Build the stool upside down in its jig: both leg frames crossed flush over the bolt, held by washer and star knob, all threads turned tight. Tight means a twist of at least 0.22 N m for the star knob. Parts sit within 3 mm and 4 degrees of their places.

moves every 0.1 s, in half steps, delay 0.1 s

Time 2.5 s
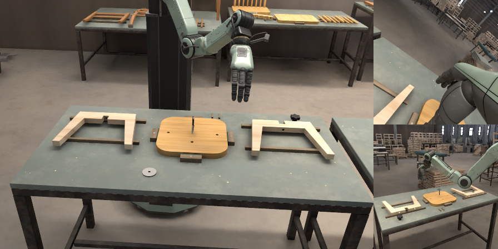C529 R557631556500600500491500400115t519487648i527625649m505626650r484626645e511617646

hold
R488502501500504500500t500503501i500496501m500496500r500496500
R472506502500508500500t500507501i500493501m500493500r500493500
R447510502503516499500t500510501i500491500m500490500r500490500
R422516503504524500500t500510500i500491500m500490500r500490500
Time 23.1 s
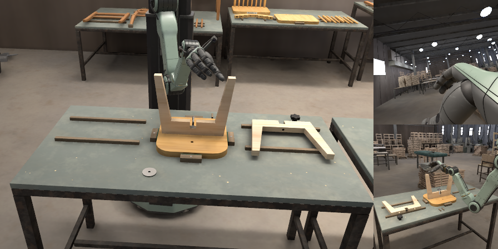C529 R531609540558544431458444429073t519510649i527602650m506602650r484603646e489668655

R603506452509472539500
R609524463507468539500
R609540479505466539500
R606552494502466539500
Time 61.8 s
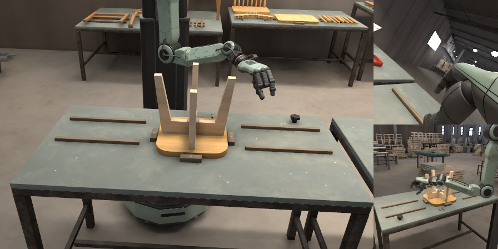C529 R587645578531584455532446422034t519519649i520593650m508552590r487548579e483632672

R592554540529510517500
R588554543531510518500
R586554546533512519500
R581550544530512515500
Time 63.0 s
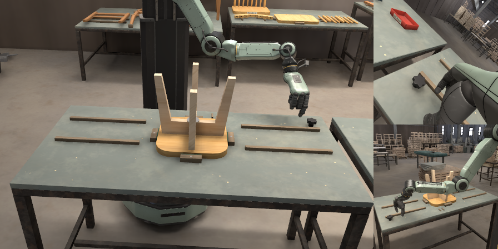C529 R627672601500600500523500403034t519519649i520593650m508552590r487548579e534616656

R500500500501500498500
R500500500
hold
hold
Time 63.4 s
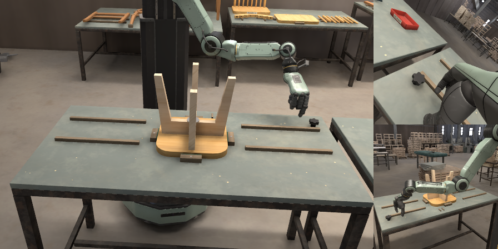C529 R627672601500600500523500403034t519519649i520593650m508552590r487548579e534616656

hold
R507500495500494500500
R518500491500486500500
R528500485500476500500
R538500479500468500500
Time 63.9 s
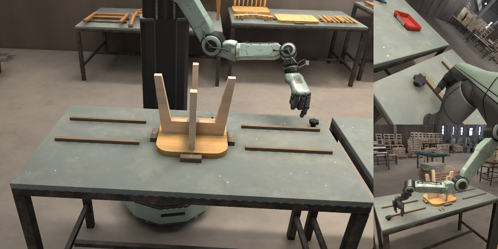C529 R628672601500600500526500403034t519519649i520593650m508552590r487548579e534615655

R547500474500462500500
R552498473501458498500
R547498474499462497500
R540498480499468497500
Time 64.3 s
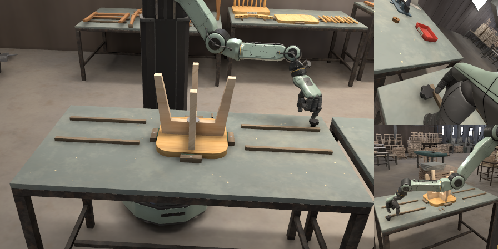C529 R639672595499600500553501415034t519519649i520593650m508552590r487548579e539610650

R528500485501478498500
R516500490501486498500
R507500495498492499500
hold
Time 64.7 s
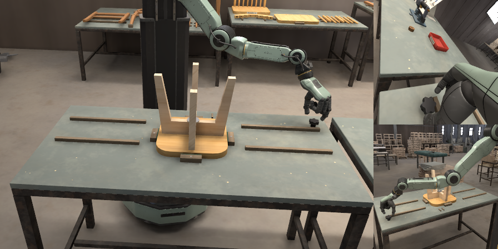C529 R645673592500600501567501426034t519519649i520593650m508552590r487548579e543606646

hold
hold
R500508500
R500518500
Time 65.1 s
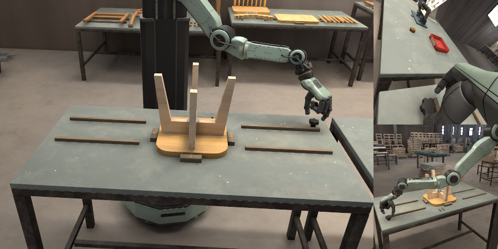C529 R646673592500600500568500427034t519519649i520593650m508552590r487548579e543606645

R500522500
R500522500
R500520500
R499516502
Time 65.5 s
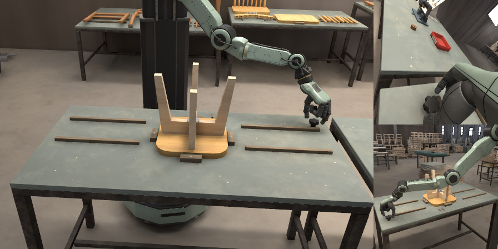C529 R646678592500600500568500427034t519519649i520593650m508552590r487548579e544605645

hold
R498502499
R498500499
hold
Rt500502500i500498500
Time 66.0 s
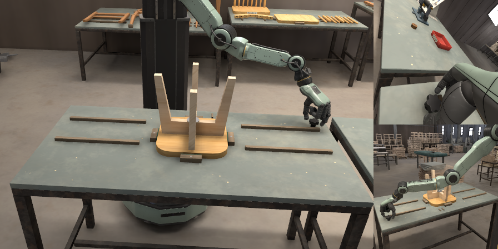C529 R645679592500600500568500427034t519519649i520593650m508552590r487548579e544605645

R500502500t500505500i500495500
R500504500
Rt500504500i500495500
R500502500t500504500i500495500
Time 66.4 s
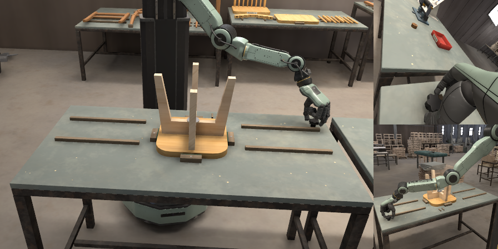C529 R645680592500600500568500427029t519523649i520589650m508552590r487548579e544605645

Rt500504500i500495500
Rt500504500i499500500
Rt500503499i500496499m500500499
Rt500508498i501491498m500500496r500501497
Rt501512497i502486497r500500496
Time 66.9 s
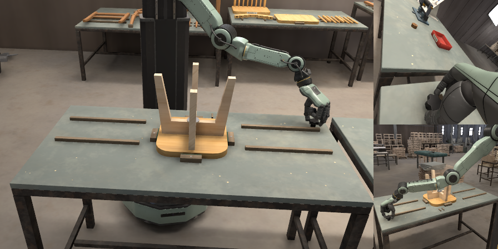C529 R645680592500600500568500427024t520526649i519587650m508552590r487548579e545605645

Rm500500496
Rt501512498m500500496r500500497
Rm500500496r500500497
Rm500500496r500500497
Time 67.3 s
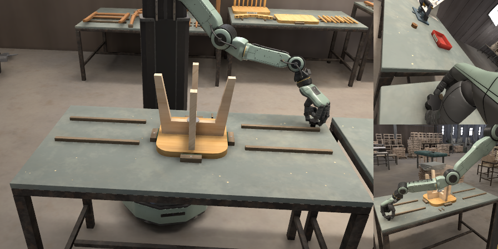C529 R645680592500600500568500427023t519527648i520585650m508552584r487548575e544605645

Rm500500496r500501497
R500496500
R500484500m500500496r500501497
R497470501
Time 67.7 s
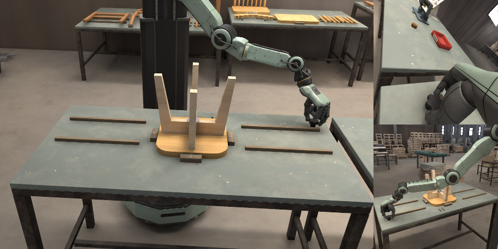C529 R646680592500600500568500427023t519527648i520585650m508552579r486550571e544605645

R485464499500502500500m500501498r500501497
R468464497498504499500
R447470498496508498500
R433472499496510498500
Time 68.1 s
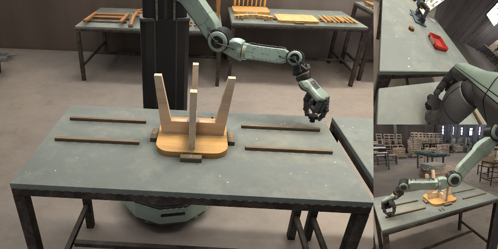C529 R642673591501600499567499426023t519527648i520585650m508553576r486551568e540609647

R423474497496510498500
R412474493494512499500
R401474492494512499500
R393472490493514496500
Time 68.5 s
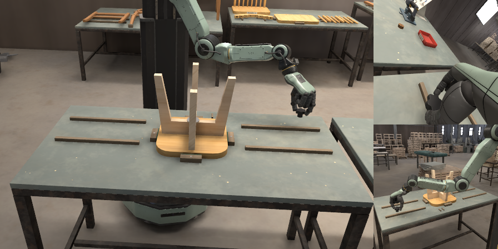C529 R626666590503600495561494421023t519527648i520585650m508553576r486551568e525620652

R386470489493516496500
R383470492494516499500
R383470492494516499500
R385470493494516499500
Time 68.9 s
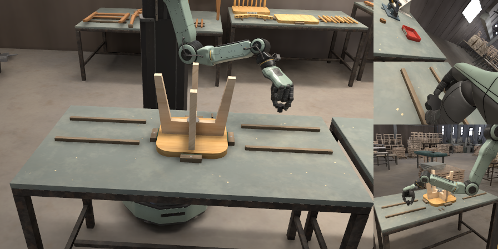C529 R604660588505599490553489416023t519527648i520585650m508553576r486551567e506628659

R385468493494516499500
R385466493494518499500
R385464493496518500500
R387464492496518500500
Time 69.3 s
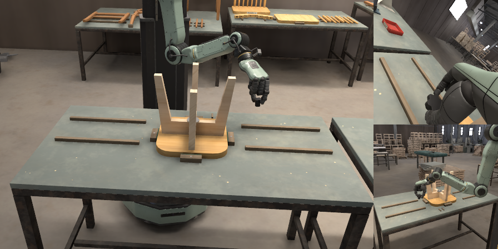C529 R579653587506599485542483411023t519527648i520585650m508553576r486551567e490631667

R388464490496518503500
R388462486498518504500
R388462481501518503500
R395466473504518505500
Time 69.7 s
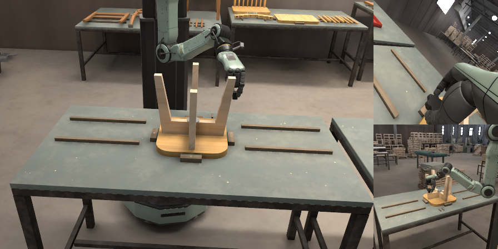C529 R551644584504598481528480406023t519527648i520585650m508553576r486551567e480632674

R400470462507518504500
R416488444512516504500
R429508428515512506500
R438528423515504506500
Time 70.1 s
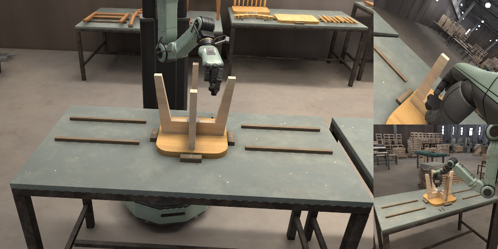C529 R530638576501599486516486402023t519527648i520585650m508553576r486551567e481632673

R442542432513500502500
R447544450509498500500
R452540466507496499500
R464532479504498500500
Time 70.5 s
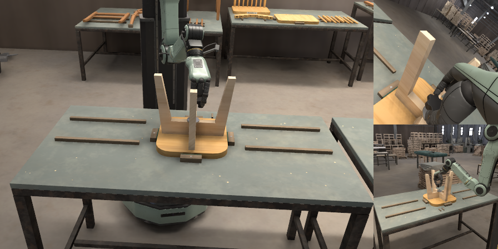C529 R517646562500600497516497401023t519527648i520585650m508553576r486551567e484632664

R474524485503498499500
R487512491
hold
hold
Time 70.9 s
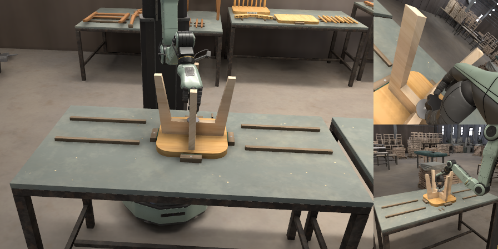C529 R511651559501600500518500402023t519527648i520585650m508553576r486551567e483632663

hold
R502502501
R502506501
R502508501
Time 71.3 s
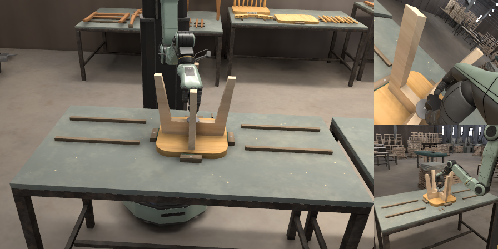C529 R511651559500600500518500402023t519527648i520585650m508553576r486551567e483632663

R500506500
R500506500
R500510500t502512498m500501499r500501500
R500510500
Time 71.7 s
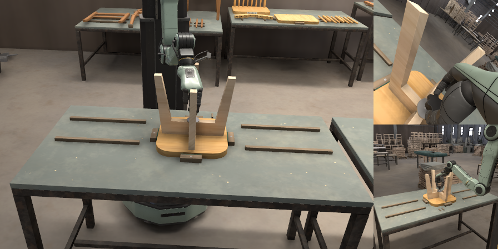C529 R511653559500600500518500402023t519527648i520585650m508553576r486551567e483632664

R500508500
R500508500
R500510500
hold
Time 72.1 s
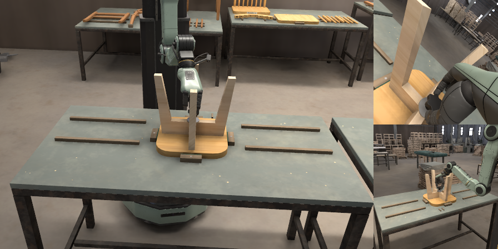C529 R511655559500600500518500402024t520527648i520585650m508554575r486552567e483632665

R500502500
hold
hold
R498500504504500502500t501507499i501493499
R495498506507500504500t500501500i500499500
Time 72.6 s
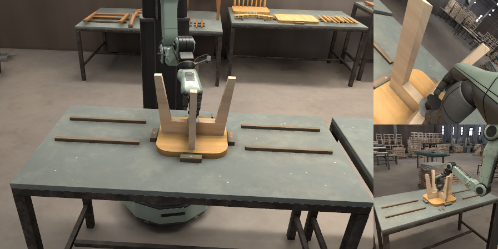C529 R511656559500600500518500402023t520527648i520585650m508554575r486552567e483632665

R476498503502500514500t500499500i500499500
R462500496495500522500t499498500i500499500
R481500484488500510500t499498500i500500499
R514500473484500492500t500497500i500501500m500499504r500499503
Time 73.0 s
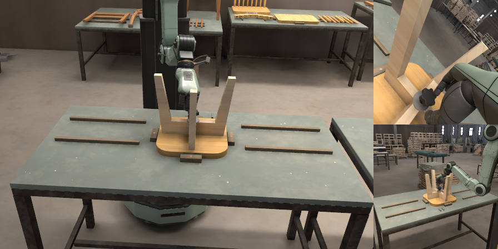C529 R506656559490600499518501402025t520526648i520586650m508554575r486552567e483632665

R538500483489500477500t500498500i500502500m500498508r500499506
R553500502501500467500m500498509r500499506
R545500521514500473500t506506500m500500506r500498506
R523502530520498488500t507510500
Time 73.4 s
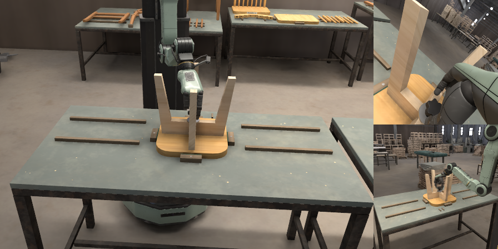C529 R514656557508600496517495402032t517519649i520588650m508552584r487550574e482632666

R488500528519498507500t503504500m500500502
R460498518511500526500t500501500m500500502r500500502
R450498497498500530500t499499500m500500503r500500502
R455502479488500528500r500500502
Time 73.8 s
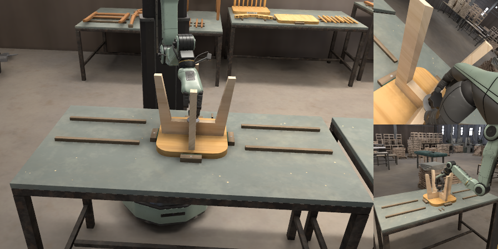C529 R512656562501600506517506402028t521525649i520593650m508552587r487549577e483632664

R481502472480500512500t499499500i499494500
R513500471479498492500
R539500484489498477500i500499500r500500501
R551500501501500467500i500501500m500500501
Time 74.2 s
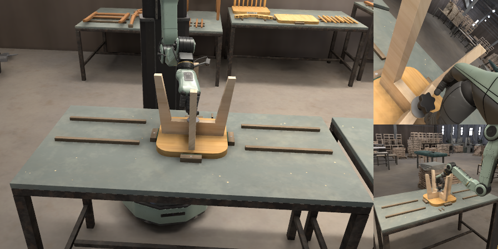C529 R508656556496600494518495402030t516521649i519588650m508552589r487549579e483632666

R544500520514500473500t505506500i500501500
R523502530520500488500t506510500
R488500528519500507500t502505500
R460498518512498524500t500501500
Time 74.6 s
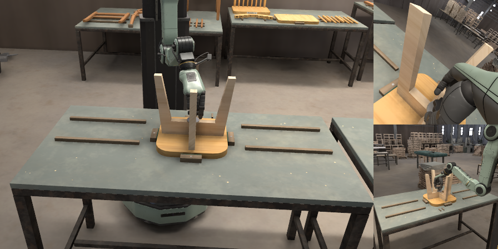C529 R515656561509599504517503402026t520525649i519589650m508552589r487549580e483632665

R450498497498498530500t499499500
R455502479485500528500i500494500
R481502470480500512500i500493499
R513500471479500492500t500499500i500498500
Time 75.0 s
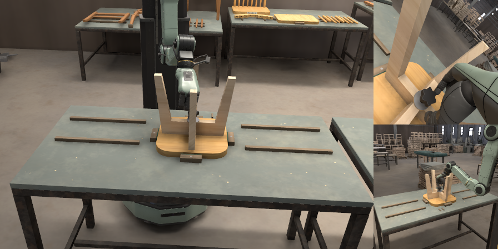C529 R506656559490600500517502402027t519525649i519589650m508552589r487549580e483632664

R539500486489500477500
R552500504501500467500
R544502520514498473500t505506500
R523502530520498488500t506509500
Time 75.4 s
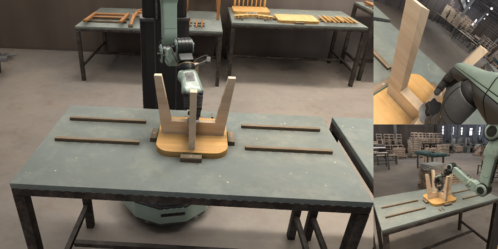C529 R513656557505600495517494402034t515517649i519588650m508552589r487549580e482632666

R488500528519500507500t502504500
R460498518512500524500t500501500
R450498497498500530500t499499500
R455502479485500528500
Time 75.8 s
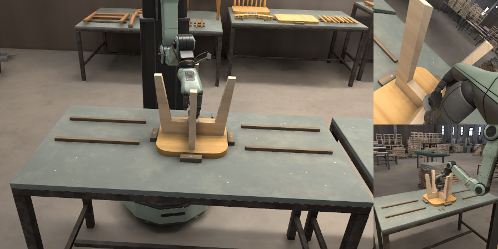C529 R510656562499600506517506402029t520525649i519594651m508552589r487549580e483632664

R481500470480500512500i500493499
R513500471481498493500i500498500
R539502484489498477500
R550500503501500467500i500501500
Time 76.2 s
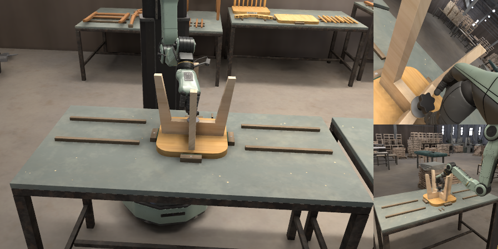C529 R508656556495600494518495402030t516521649i520588650m508552589r487549580e483632665

R544500520514500473500t506506500
R523502530520500488500t506509500
R488502528519500507500
R460500518512498524500t500501500
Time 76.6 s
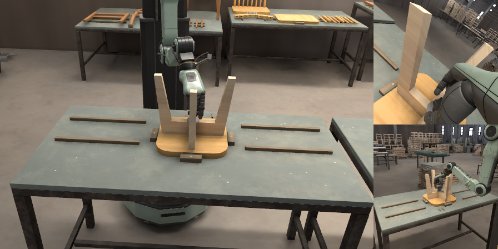C529 R516656560510599503517501402027t520524649i520588650m508552589r487549580e483632665

R450498497498498530500t499499500
R455502479485500528500i500494500
R481500470480500512500i500493499
R513500471479500492500i500498500
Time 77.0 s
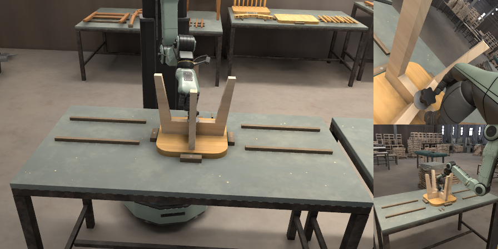C529 R506656560491600502517503402027t520525649i520590650m508552589r487549580e483632664

R539500484489500477500
R552500504501498467500
R544502520512498472500t506506500
R526502529519500485500t506509500
